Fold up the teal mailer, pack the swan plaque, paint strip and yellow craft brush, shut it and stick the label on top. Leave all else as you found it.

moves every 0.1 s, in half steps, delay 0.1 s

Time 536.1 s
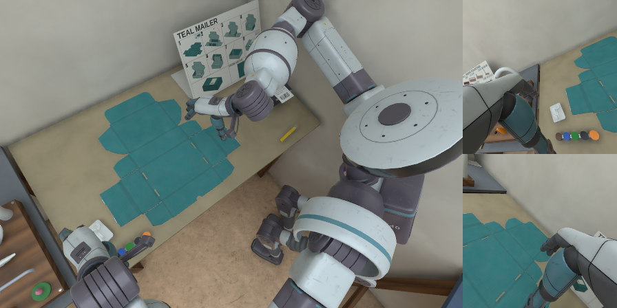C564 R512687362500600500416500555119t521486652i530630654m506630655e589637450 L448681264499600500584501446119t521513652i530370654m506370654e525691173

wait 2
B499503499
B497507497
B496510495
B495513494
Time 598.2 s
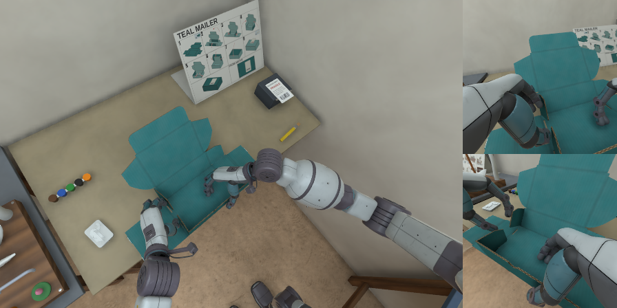C564 R527727310489587453420520557067t522511653i530599654m508598652e665690288 L484715292524587543566518427053t523479653i529405655m506406654e478671135

Rt499502500m498502503 L481484447511480509500t499510501i500487500m500489500
L490492458508472512500t499510501i500491500m500489500
L493496464509468515500t499510500i500493500m500489500
L495500461509468517500t500510500i500492500m500490500
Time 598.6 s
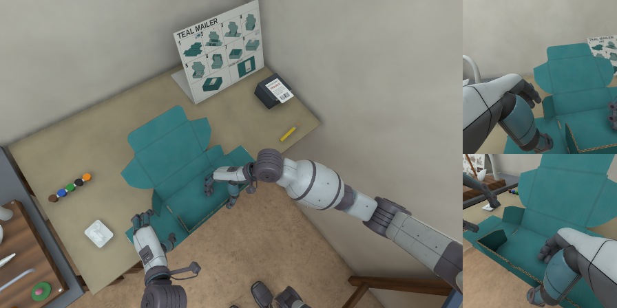C564 R527727310488587453420520557067t522511653i530599654m508599652e665690288 L480711280508584554576530442083t522493654i529389655m506390655e490677120

L495502458509470517500t500511500i500491500m500490500
L493508454512472520500t500508500i500493500m500492500e603548464
L493514451513474523500e609544462
L494518449514476527500e621542460
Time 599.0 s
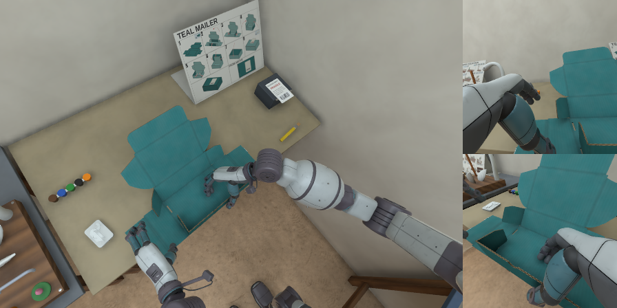C564 R527727310488587453420520557067t522511653i530599654m508599652e665690288 L478711272489579560581542459104t521504654i530380655m506380655e505684114

L494520447516480528500e632538462
L494522444515480530500e641534467
L493524441515480530500e645530475
L495524442516482531500e640524484
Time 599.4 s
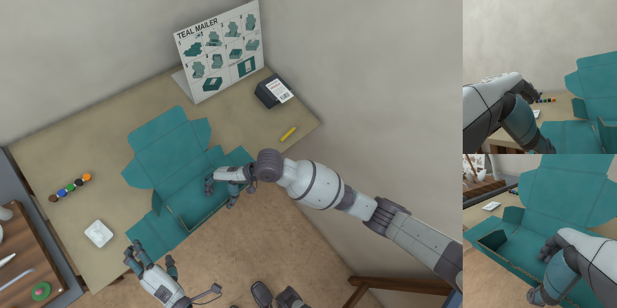C564 R527727310488587453420520557067t522511653i530599654m508599652e665690288 L476714261466568565575561475105t521505653i530379655m506379655e530692106

L495526442518482529500e618514489
L493528451514482527500
L491534463513486523500
L488544480509490515500
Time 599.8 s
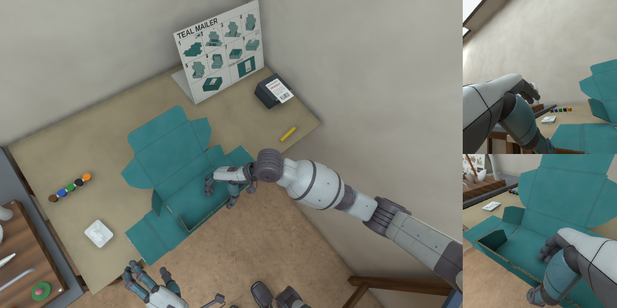C564 R527727310488587453420520557067t522511653i530599654m508599652e665690288 L474718250446552566564577491105t521505653i530379655m506379655e553694103

L484550500504494508500
L478538521
L471522533
L467510538
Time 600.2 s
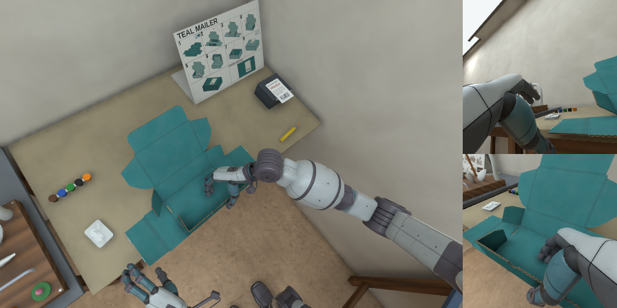C564 R527727310489588453420520557067t522511653i530599654m508599652e665690288 L470725250441546566559580496105t521505653i530379655m506379655e551696106

L467504538
L476500527
L489500514
hold
